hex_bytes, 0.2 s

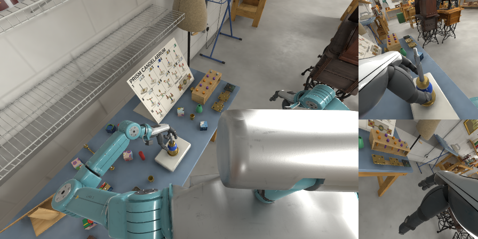R 433 674 506, 0 100 0, -9 0 100, 96, tips 15 -12 123, 21 106 124, 4 106 125. L -59 756 382, 41 87 -28, -56 0 -83, 36, tips 15 -11 124, 15 -82 126, 7 -43 73. Base. Camera 875, -2 83 56, 100 3 0

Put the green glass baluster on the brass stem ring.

8008008008008008000008008008008008008008008008007FF8087A88008008009F4800800800800800800800800800800800800
